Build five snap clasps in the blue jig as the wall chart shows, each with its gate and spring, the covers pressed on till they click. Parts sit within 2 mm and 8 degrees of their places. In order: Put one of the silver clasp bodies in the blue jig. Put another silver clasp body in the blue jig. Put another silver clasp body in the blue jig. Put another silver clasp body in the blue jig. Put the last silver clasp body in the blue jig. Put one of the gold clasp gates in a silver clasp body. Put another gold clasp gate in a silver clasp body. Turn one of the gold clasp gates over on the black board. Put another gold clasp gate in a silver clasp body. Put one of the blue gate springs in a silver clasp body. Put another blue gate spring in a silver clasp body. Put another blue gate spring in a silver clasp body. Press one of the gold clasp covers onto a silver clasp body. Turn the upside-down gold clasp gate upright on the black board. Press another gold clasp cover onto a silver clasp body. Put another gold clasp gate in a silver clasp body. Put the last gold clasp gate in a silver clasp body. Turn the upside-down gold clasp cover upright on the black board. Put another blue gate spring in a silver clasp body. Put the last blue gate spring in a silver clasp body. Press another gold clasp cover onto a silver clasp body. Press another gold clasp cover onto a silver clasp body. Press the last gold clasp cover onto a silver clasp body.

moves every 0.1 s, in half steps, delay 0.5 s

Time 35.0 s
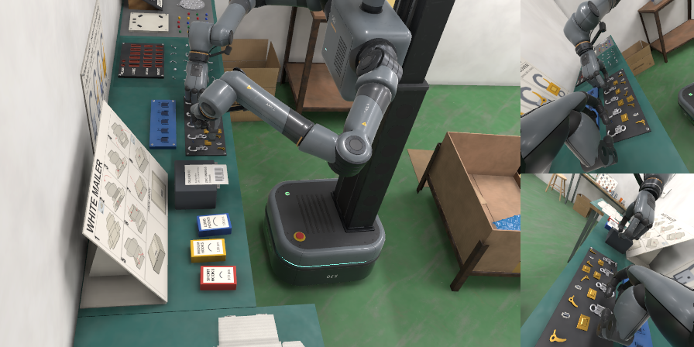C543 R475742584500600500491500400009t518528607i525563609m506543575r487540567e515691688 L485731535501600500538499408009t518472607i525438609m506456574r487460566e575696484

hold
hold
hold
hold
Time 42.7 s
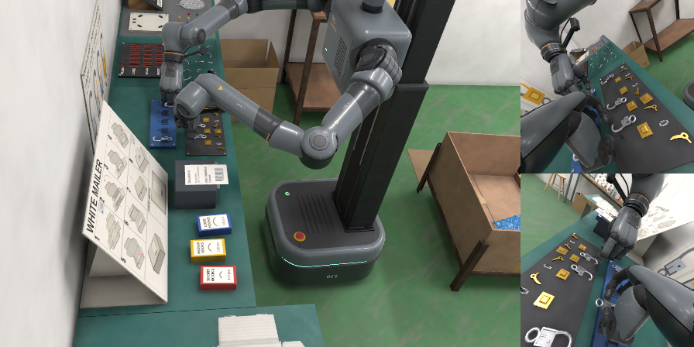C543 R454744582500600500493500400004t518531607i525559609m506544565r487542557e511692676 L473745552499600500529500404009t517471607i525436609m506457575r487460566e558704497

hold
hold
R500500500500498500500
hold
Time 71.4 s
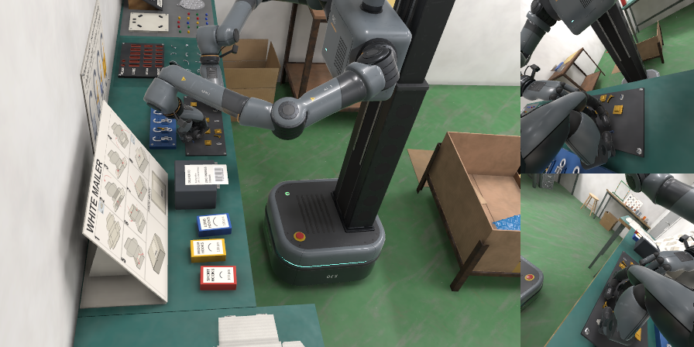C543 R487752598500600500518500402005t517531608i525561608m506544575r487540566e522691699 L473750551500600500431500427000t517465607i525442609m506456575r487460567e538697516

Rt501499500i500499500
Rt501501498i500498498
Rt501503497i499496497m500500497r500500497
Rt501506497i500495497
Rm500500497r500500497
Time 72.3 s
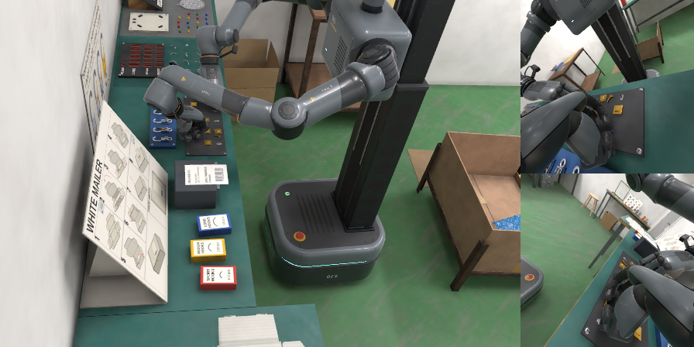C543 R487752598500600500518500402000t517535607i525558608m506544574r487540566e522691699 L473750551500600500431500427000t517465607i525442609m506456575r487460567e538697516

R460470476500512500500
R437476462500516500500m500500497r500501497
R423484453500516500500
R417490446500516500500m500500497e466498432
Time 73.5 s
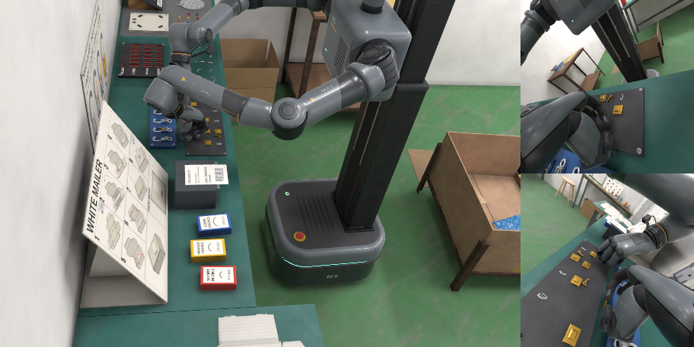C543 R461744581501600500498500400000t517535608i525558608m506545564r487542557e511689677 L473750551500600500431500427000t517465607i525442609m506456575r487460567e538697516

R493508489
hold
R500500500
hold
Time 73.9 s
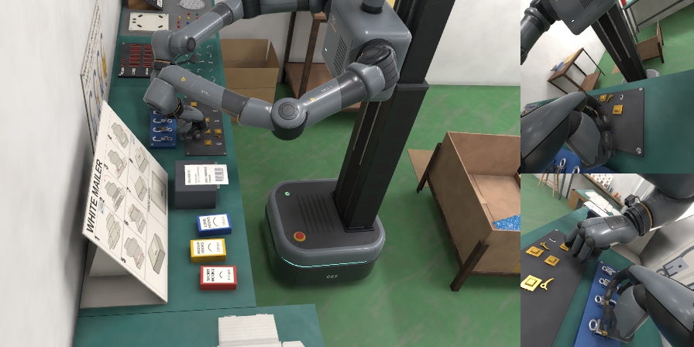C543 R449746571501600500489500401000t517535608i525558608m506545564r487542557e508690661 L473750550500600500431500427000t517465607i525442609m506456575r487460567e538697516

hold
hold
hold
hold
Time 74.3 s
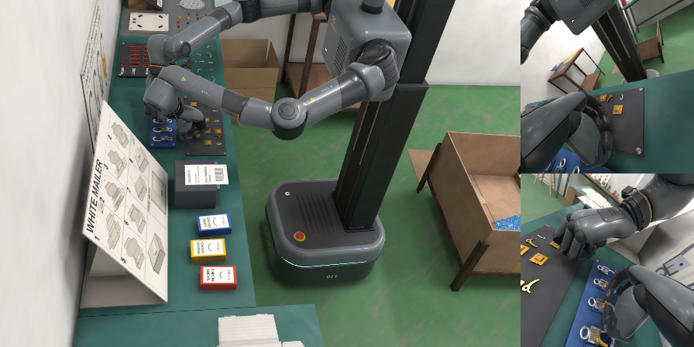C543 R446747568500600500488500401000t517535608i525558608m506545564r487542557e508691656 L473750550500600500431500427000t517465607i525442609m506456575r487460567e538697516

R504500501500504500500 L500504500500504500500
R506502502500506500500 L501508503500506500500
R503506503 L501510503
R500506500 L502512501
R500504500 L500510500
R500504500 L500506500
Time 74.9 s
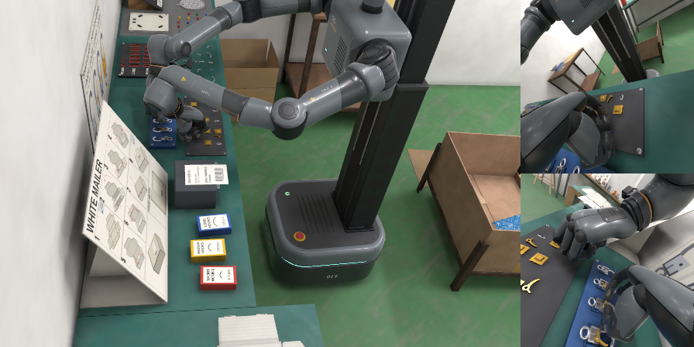C543 R446747568500600500488500401000t517535608i525558608m506545564r487542557e508691656 L473750551500600500431500428000t517465607i525442609m506456575r487460567e538697516

R500502500
L500500500
hold
hold
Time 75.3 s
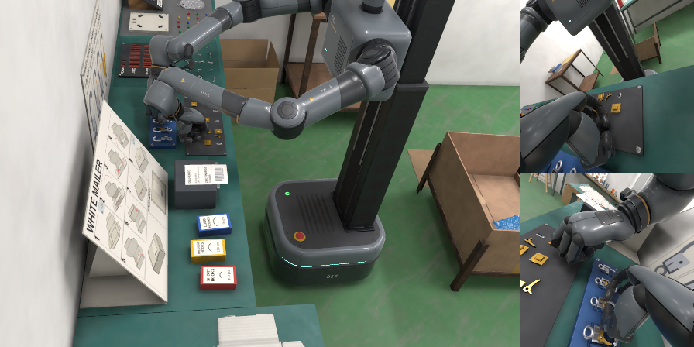C543 R447748569500600500486500401000t517535608i525558608m506545564r487542557e509691657 L473752551500600500429500429000t517465607i525442609m506456575r487460567e538697517

hold
Rt501503499i500497499 Lt500496500i500505500
Rt500500499i500499500
Rt500499500i500501500 Lt500496500
Rt500498500i500502500 Lt500497500i500505500
Rt500497500i500503500 Lt500500501i500501500
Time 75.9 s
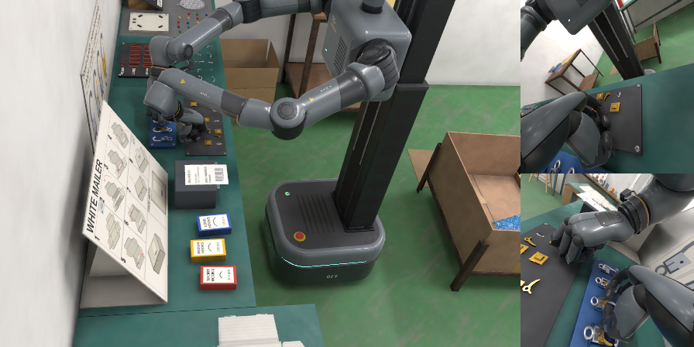C543 R447749569500600500486500401000t517535608i525558608m506545564r487542557e509691657 L473753551500600500429500429000t517465607i525442609m506456575r487460567e538698517

Rt500497500i500502500m500499504r500499504 Lt500499499i500502498m500500499
Rm500500506r500498506 Lt501497498i500503497m500500497r500500497
Rm500500506r500498506 Lt501495496i499505496
R500496500m500500506r500500506 L500496500t501495497m500500497r500500497
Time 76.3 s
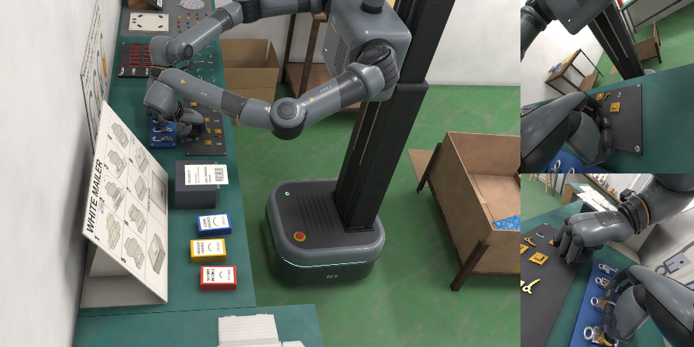C543 R447749569500600500486500401001t517535607i525559609m506545564r487542557e509691657 L473753551500600500429500429000t517461607i525446609m506456575r487460567e538698517

R500488500m500500505r500500504 L500488500t501494497m500500497r500500497
R506480513m500499504r500500503 L497478495500492500500m500500497r500500497
R518478534e498486550 L493468483500474500500m500500497r500500497
R538480551r500500501 L483466482500454500500m500500497r500500497
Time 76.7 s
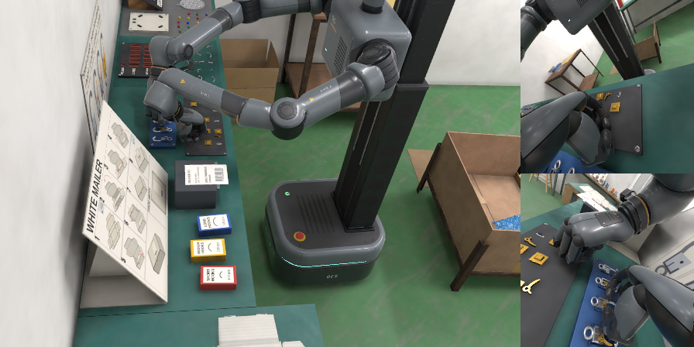C543 R447749569500600500486500401004t517532607i525561609m506544568r487540561e509691657 L473753551500600500429500429000t517461607i525447609m506456573r487460565e538698517

R565484558 L467470493500438500500
R586492559 L453480507499428502500m500500497r500499497
R598500554 L443490519501422503500e509500486
R599506544499498497500 L442498527501424503500
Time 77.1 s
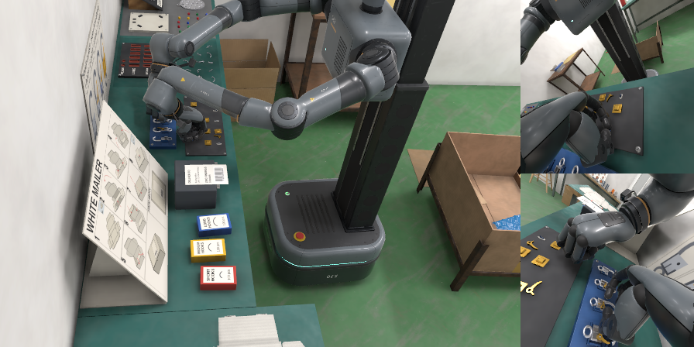C543 R448746570500600500486500401004t517531607i525561609m506544574r487540566e508691659 L473750550500600500433500426000t517461607i525447609m506456570r487460562e538697516

R596510535 L445504530499430502500m500499498r500499499
R583514528e527498551 L452510530501440504500
R567520521e521498537 L461514527501450504500
R545522511 L474516521499466502500
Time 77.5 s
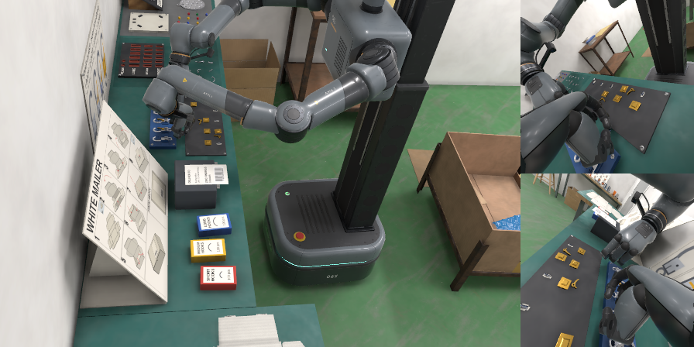C543 R463743583499600500485500401004t517531607i525561609m506543574r487540567e511689679 L465744549500600499475500403000t517461607i525447609m506456566r487459558e540696512

R526520505500498500500 L485518514499482502500
R512514502 L491514508499492502500
hold
hold
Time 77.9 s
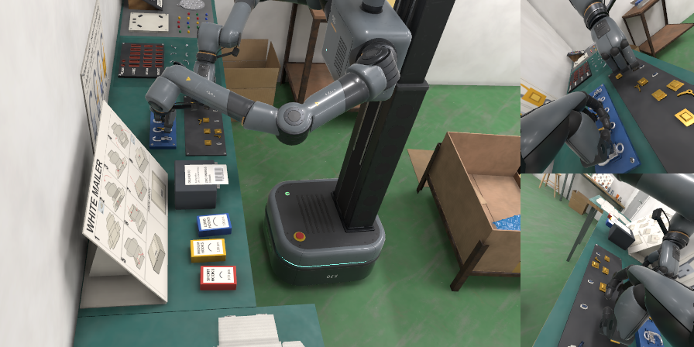C543 R482746590500600500486500401004t517531607i525561609m506543574r487540567e518689695 L453745555501600500523500403000t517461607i525447609m506455564r487458557e541697511

R500500500
hold
hold
hold
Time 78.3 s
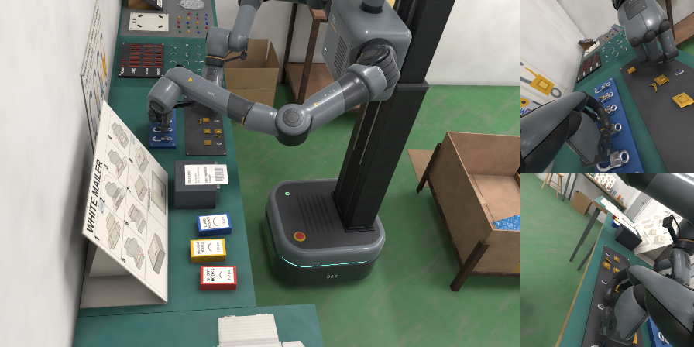C543 R487749591500600500487500401004t517531607i525561609m506543574r487540567e521690698 L450748558501600500536499407000t517461607i525447609m506455564r487458557e541699512

hold
R500504500500502500500 L502500501501494498500
R499508502t501503499i500498499r500500499 L502502501501490496500
R499512502t501502500i500498500r500500501 L500504500
R500512500t501501500i500499500r500501500 L500506500
R500508500t501502499i500498499m500500499r500500499 L500506500
R500504500t500499500i500500501m500500501r500500499
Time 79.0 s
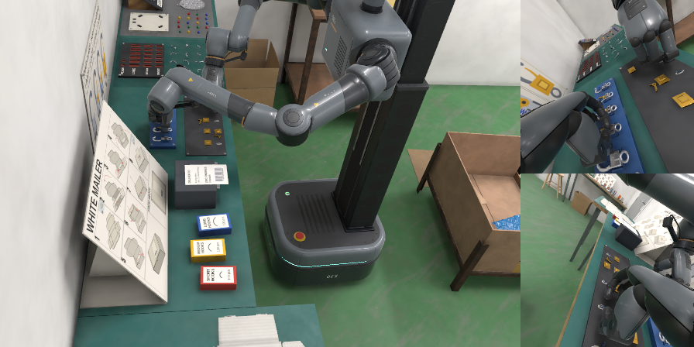C543 R487749591500600500487500401004t517531607i525561609m506543574r487540567e521690698 L450748558500600500536500407000t517461607i525447609m506455564r487458557e541699512

Rt500501500i500498500m500501500 L502502501500498500500
Rt499500501i500499501m500500501r500500501
Rt500501500i500499499
Rt500504499i500497499m500500498r500500499
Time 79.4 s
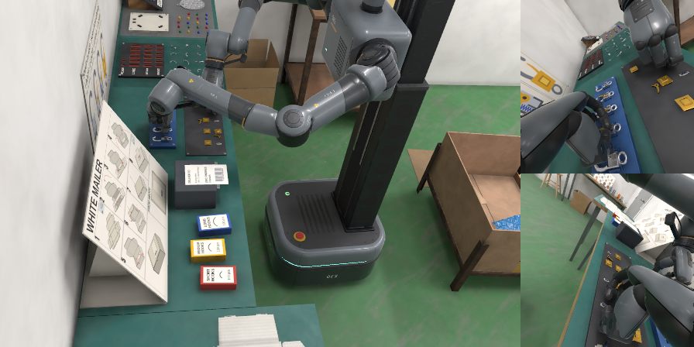C543 R487752591500600500486500401002t518533607i525559608m506543574r487541567e521691698 L451749558502600500540499408000t517461607i525447609m506455564r487458557e542700512

Rt500501500i500500501m500501500r500500501
Rm500500501r500500501
Ri500501501m500500501r500500501
hold
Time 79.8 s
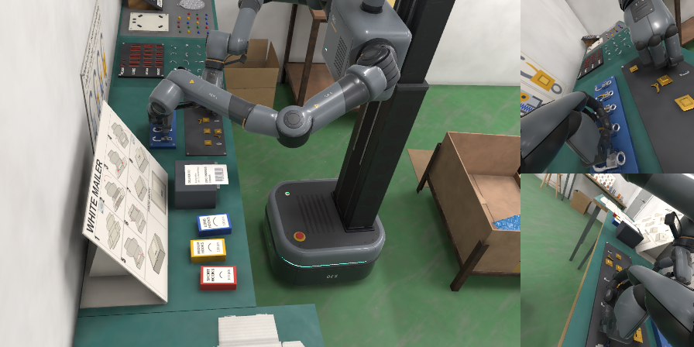C543 R487752591500600500486500401000t517534607i525558609m506544575r487540566e521691698 L451749558502600500541499409000t517461607i525447609m506455564r487458557e542700512

Rt500502501i500497500 Lt502496498i500504498r500499500
Rt500504501i500495500 Lt501499499i500502499r500499500
Rt500505500i500495499 Lt500501500i500499500r500501500
Rt500505500i500495500 Lt500502500i500498500r500501500
Rt500501499i500499499r500500499 Lt500502500i500497500
Rt501503497i500497497m500500497r500500497 Lt500502500i500496500m500501503r500501502
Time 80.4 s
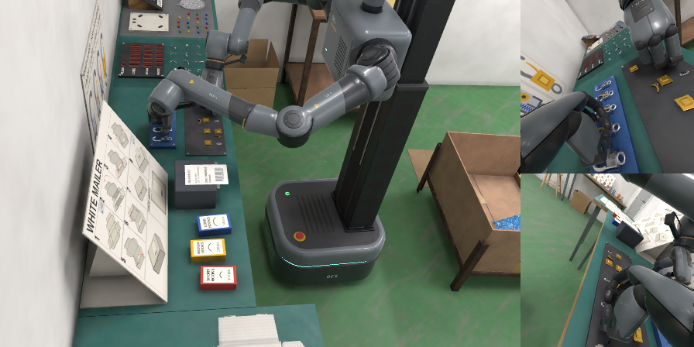C543 R487752591500600500486500401000t517535607i525557609m506544575r487540567e521691698 L451749558502600500541499409000t517461607i525447609m506455564r487458557e542700512

Rt501505496i500496496 Lt500502500m500500506r500501505
Rm500500497r500500497 Lm500500506r500501505
Rt501506498i500496498m500500497r500500497 L500498500m500500506r500501506
R501492498t501506498i499495497m500500497r500500497 L500492500m500500505r500500505
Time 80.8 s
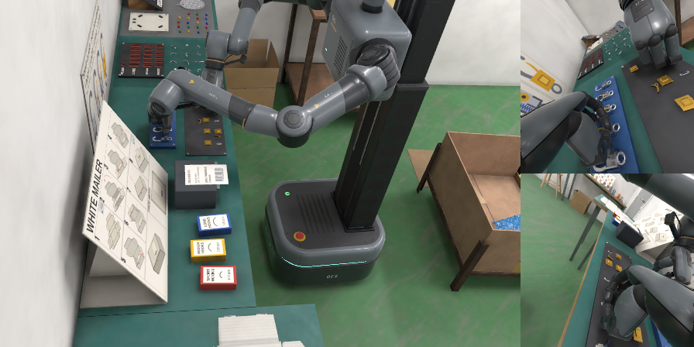C543 R487752591500600500486500401000t517538608i524553609m506544575r487540567e521691698 L451749558502600500541499409000t517462607i525446609m506455564r487458557e542700512

R497484501t501503499i500496498m500500497r500500497 L503484499r500500504
R488474504t501501500i500497499m500500497r500500497 L518476498500502500500m500500503
R475468506m500500497r500501498 L535474495
R450470504 L560482497500504500500
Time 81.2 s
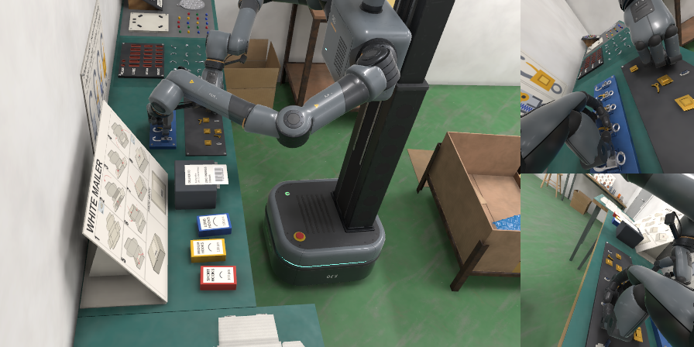C543 R487752591500600500486500401000t517538607i524552608m506544572r487540564e521691698 L451749558502600500541499409000t517464607i525442609m506456569r487459561e542700512

R425476502 L581490504499504502500
R411484500t501502499i500497498m500500501 L590498514502504501500e564508443
R407492494t501503499 L594502521502504501500
R410500486i500496497m500500499r500501499 L590508533500504500500
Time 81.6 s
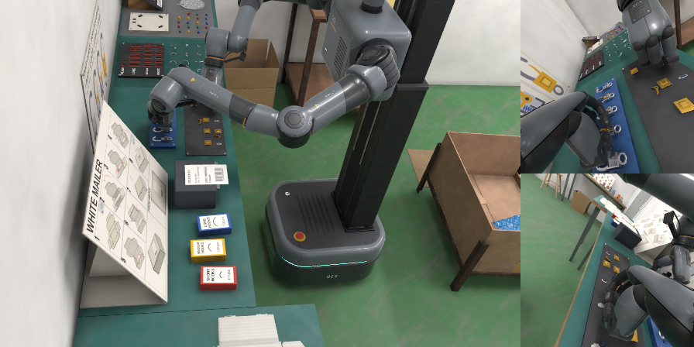C543 R486749591500600500486500401000t517539607i524553609m506544568r487540560e521690698 L452746558502600500540499408000t517465607i525442609m506456574r487460566e543699510

R414504479t501504498r500501498 L583514543
R427508471i499495496m500500497 L563518551501504498500
R443512464t501505498m500501498 L547518556
R460512461i500494496 L529516552502502501500
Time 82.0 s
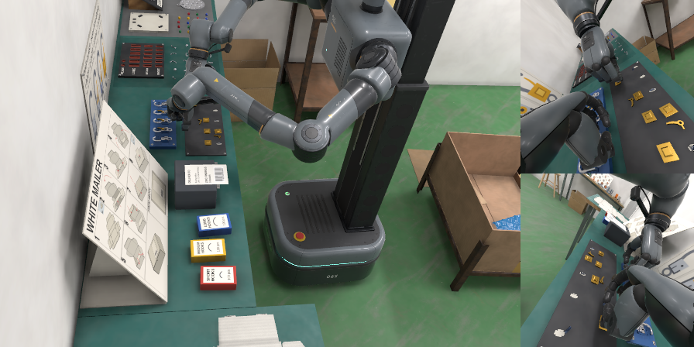C543 R471744592500600500486500401000t517539607i524552609m506544566r487541559e517688693 L468743559500600500538500407000t517465607i525442609m506456575r487460566e554701499

R476510464r500501499 L515516543
R490508473m500500499 L506514532
R498508482t502504498i500495496 L502508520
Rt501502499i500497497 L499504508
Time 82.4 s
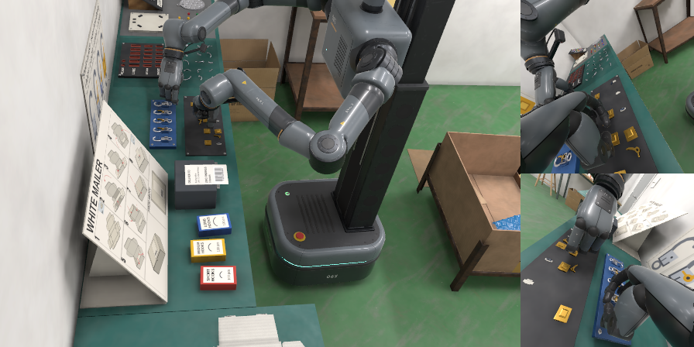C543 R453744588501600499486500401000t517539607i524552609m506544565r487542558e512689679 L485746567500600499536499407000t517465607i525442609m506456575r487460566e564704493

R499500497t501501500i500497498m500500502r500499501
Rm500499503r500499502
Rr500499503
Rm500500502r500499502
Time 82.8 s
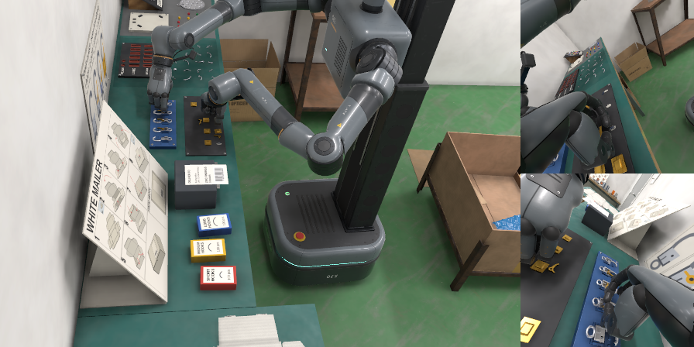C543 R447747580500600500486500401000t517539607i524552609m506545564r486543557e509691668 L490749576500600500535500406000t517465607i525442609m506456575r487460566e563707495

hold
hold
R501502496501504498500 L501504503
R502502494501508496500e499494497 L501508504
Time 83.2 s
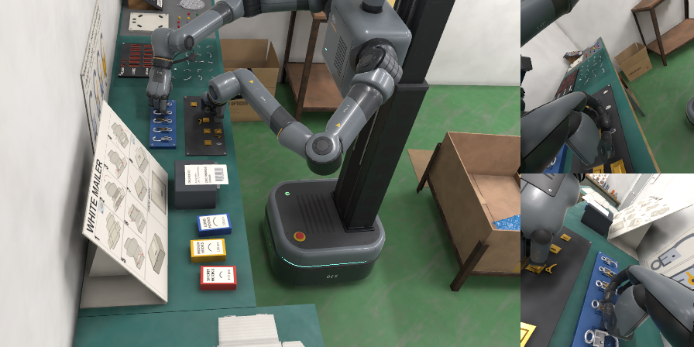C543 R447747579500600500486500401000t517539607i524553609m506545565r486542557e509691667 L489750578500600500535500406000t517465607i525442609m506456575r487460566e562707496

R502504494 L499510502
R501504498 L500510500
R502504501 L500508500
R502502501
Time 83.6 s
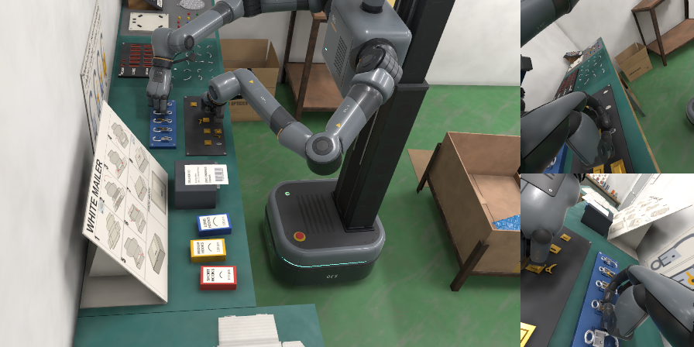C543 R447747579500600499486499401000t517538607i524553609m506545567r487542559e509691667 L489750577500600500535500406000t517465607i525442609m506456575r487460566e562707496

hold
hold
hold
R500500500
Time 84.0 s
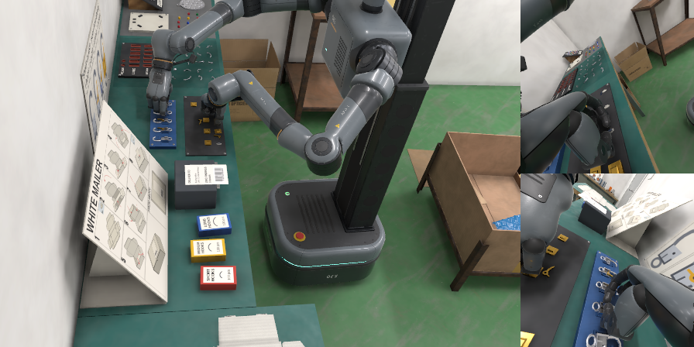C543 R447748578502600500483500402000t517538607i524553609m506545567r487542559e509690667 L489752578500600500535500406000t517465607i525442609m506456575r487460566e563708496

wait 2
Rt500501500i500498499 Lt500496500i499505500
Rt500501500i500499500
Rt500499500i500501500
Rt500498500i500502500 Lt500497501i499504500
Rt500497500i500503500 Lt501501500i500501499
Rt500495500i500506500m500500502r500500501 Lt501499499i500503498m500500499r500500499
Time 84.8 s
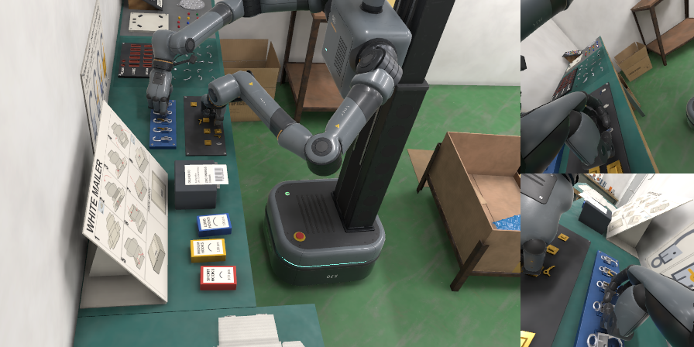C543 R447749578501600500483500402000t517538607i524553609m506545567r487542559e509691667 L489752578500600500535500406000t517465607i525442609m506456575r487460566e563709496

Rt500495500i500507500m500499505r500499504 Lt501496497i499505496m500500497r500500497
Rm500500505r500499505 Lt501495497
Rm500500505r500499505 Lt501494497m500500497r500500497
Lm500500497r500500497
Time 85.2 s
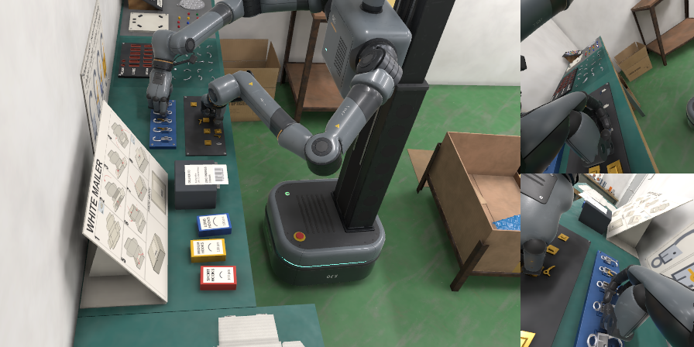C543 R447749578501600500483500402000t517537608i525554609m506545567r487542559e509691667 L489752578500600500535500406000t517461608i524447609m506456575r487460566e563709496

R500496500m500500502r500500502 L500496500m500500497
R500488500m500500501 L500490500m500500497r500500497
R506480506m500500501r500500501 L499480489
R515478518500498500500 L496474467m500500497r500499497
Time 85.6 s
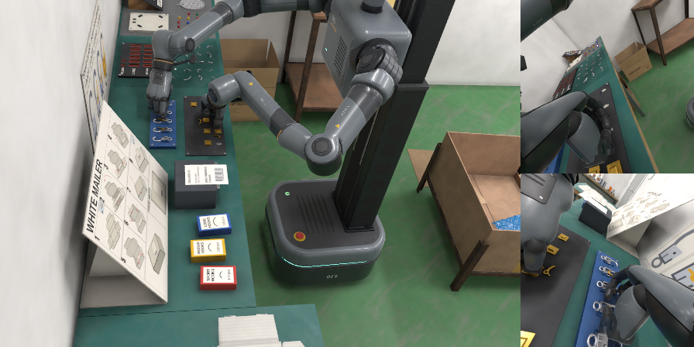C543 R447749578501600500483500402003t517532608i525561609m506544572r487541564e509691667 L489752578500600500535500406000t517462607i524447609m506456572r487460564e563709496

R531480534500496500500 L483474444
R553486543500494500500 L464474425
R569494545500492500500e520488579 L442476421t501495498m500500497r500499498
R580500540500492500500 L422484431
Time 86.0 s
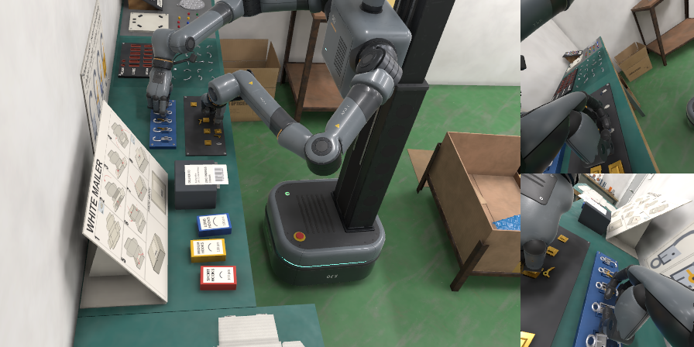C543 R447747578502600500483500402004t517532608i525561609m506544574r487540566e509690667 L489751578500600500535500406000t517462607i524447609m506456569r487460560e562708496

R583508524500492500500 L408490454
R583516498498492499500 L398498478498498499500
R570518475501494498500 L401506506
R550518458501496498500 L411510531
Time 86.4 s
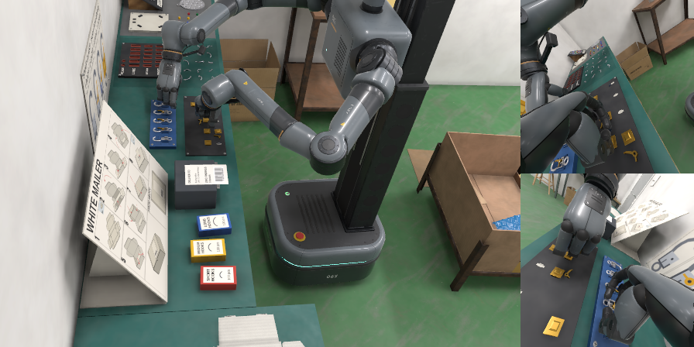C543 R456743586501600500486500401004t517532608i525561609m506544575r487540566e511689678 L484745564500600500535500406000t517462607i524447609m506456566r487459558e564704493

R533516452 L430512544
R522514455500498500500 L454514548
R512510466 L473512542
R508506477 L487508532
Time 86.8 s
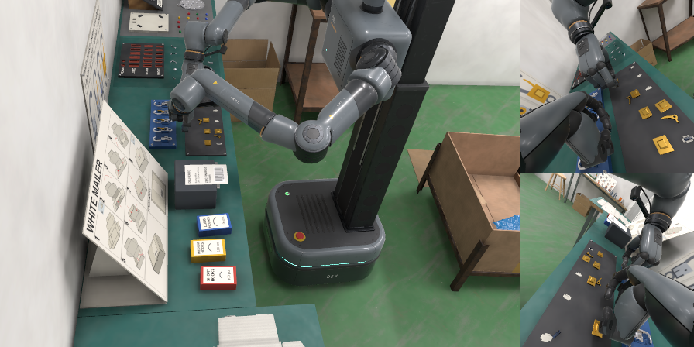C543 R473745588500600500492500400004t517532608i525561609m506544575r487540566e516688690 L463744556501600501535500406000t517462607i524447609m506456564r486458556e553701499

R504504487 L494506517
L497504508
hold
hold
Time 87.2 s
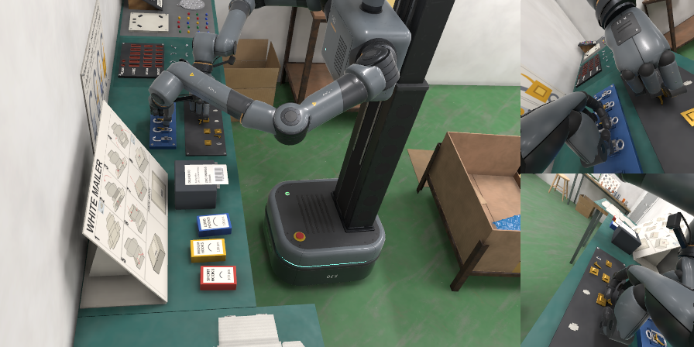C543 R480749579500600500493500400004t517532608i525561609m506544575r487540566e514691686 L450747566501600501535500406000t517462607i524447609m506456564r486458556e540700514

L502498501
hold
hold
hold
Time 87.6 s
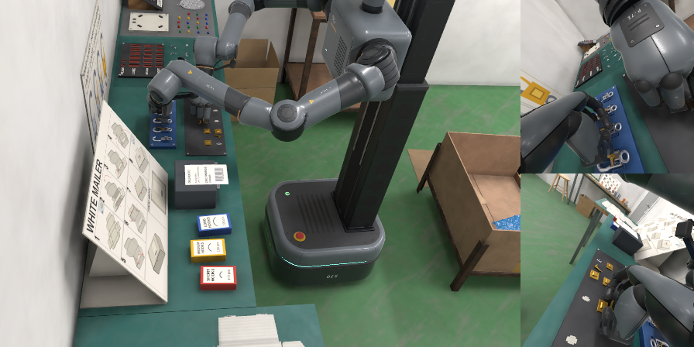C543 R480749576500600500493500400004t517532608i525561609m506544575r487540566e513692683 L449748569500600500536500407000t517462607i524447609m506456564r486458556e538700518

R500502500 L500502500501496498500
R499506502 L500502500501494496500e498494499
R500508500 L499504502
R500508500 L500504500
R500506500
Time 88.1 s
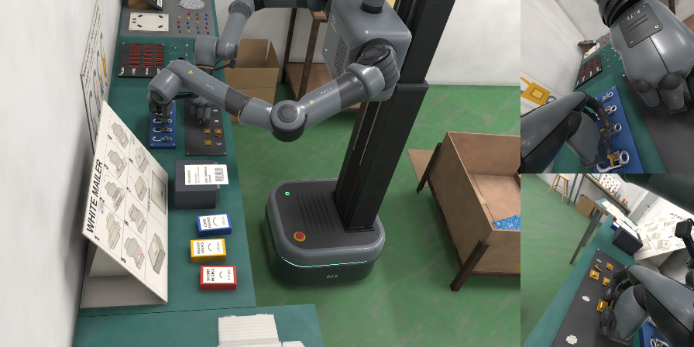C543 R480749576500600500493500400004t517532608i525561609m506544575r487540566e513692683 L449748569500600500536500407000t517462607i524447609m506456564r486458556e539700517

R500504500 L500502500
R500502500
hold
L500500500
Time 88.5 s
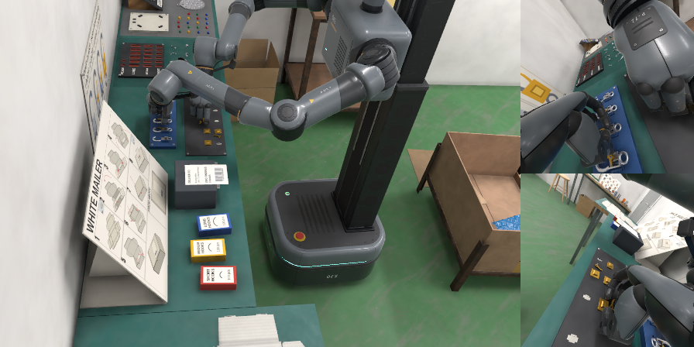C543 R480750576500600500493500400004t517532608i525561609m506544575r487540566e514693683 L449748569502600501538500408000t517462607i524447609m506456564r486458556e538699517

Rt501500500
hold
hold
Rt500505500i499495500 Lt501497499i500503499
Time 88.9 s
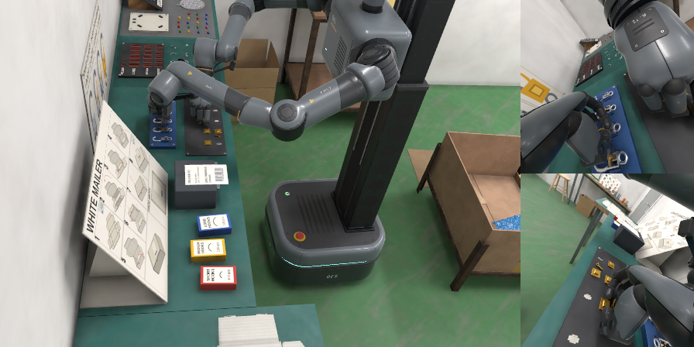C543 R480751576500600500493500400004t517532608i525561609m506544575r487540566e514693683 L449749569502600501538500407000t517462607i524447609m506456564r486458556e538700518

Lt500501500i500501500
Ri500495500 Li500499500
Rt500498500i500495500 Lt500502500i500498500
Ri500497500 Lt500503500i500497500
Rt500501499i500498499 Lt500506500i501493500m500501504r500501504
Rt501505498i500498498m500500497r500500498 Lm500501507r500501505
Rt501507497i500496496r500500497 Lm500501507r500500506
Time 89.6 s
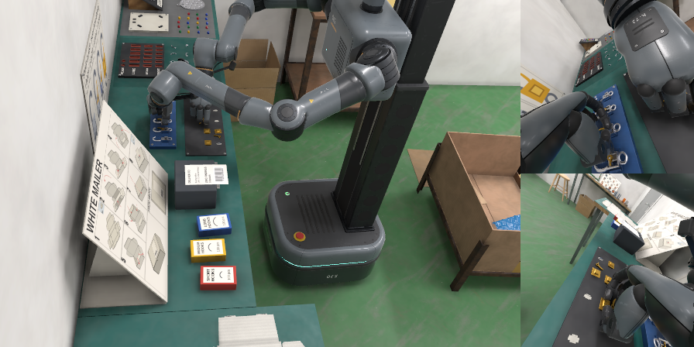C543 R480751576500600500493500400000t517535608i525558609m506544575r487540566e514693683 L449749569502600501538500407000t517462607i524447609m506456564r486458556e538700518

Rm500500497 Lm500500506r500501506
Ri500494497m500500497r500500497 Lm500499504r500501505
R500496500m500500497r500500497 L500496500m500499503
R500488500m500500497 L500488500t501500501r500500502
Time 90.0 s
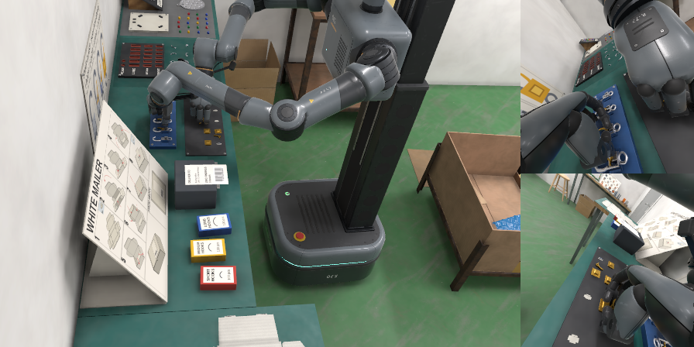C543 R480751576500600500493500400000t517533608i525555609m506544575r487540566e514693683 L449749569502600501538500407000t517465607i525444609m506456565r487458557e538700518

R495480509m500500497r500500497 L504482487m500500501
R487474525 L510482465
R468472538m500500497r500501497 L525484445500502500500
R440474545 L546484431500504500500
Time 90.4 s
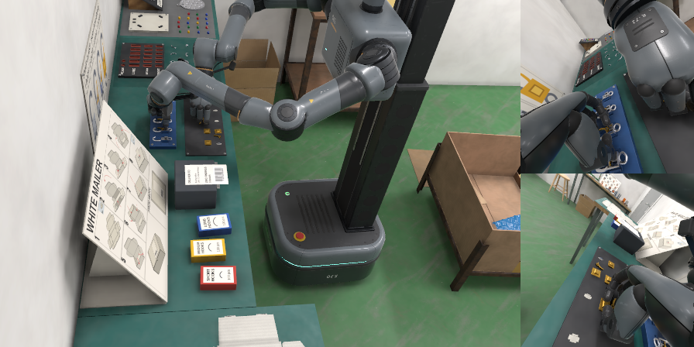C543 R480751577500600500493500400000t517534607i525556609m506544571r487540563e514693683 L449749569502600501538500407004t517469607i525439609m506457573r487460565e538700518

R419480540m500500497r500501498 L572490442500506500500
R407488525e486488472 L592494472500508500500e569506426
R407496507e481496451 L598502504500510500500
R415504488m500501499r500501499e477502431 L590512526500510500500
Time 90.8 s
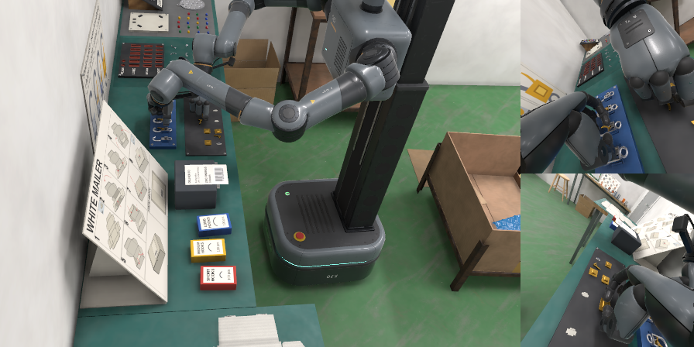C543 R479748579500600500493500400000t517534607i525555609m506544567r487540560e514691685 L450746566502600501538500407004t518469608i525439609m506456575r487460567e540699515

R432510475e483504431 L574518538501508498500
R455512466 L555522538501506498500
R475512468 L535522529
R489508475 L520520517
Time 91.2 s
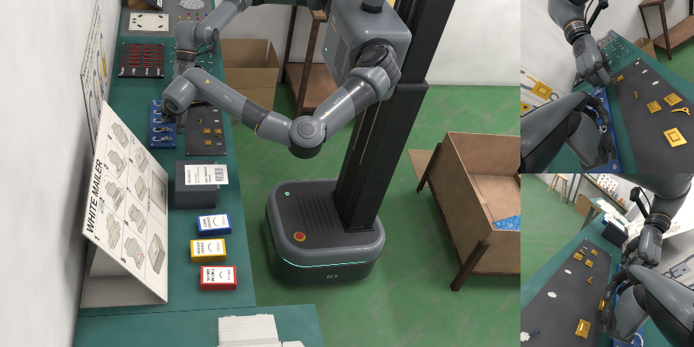C543 R463744587500600500493500400000t517534607i525555609m506544564r487542557e513688684 L464743555500600500534500406004t518469608i525439609m506456575r487459567e552700500

R496506486 L507512511
L503506505
hold
R500500500
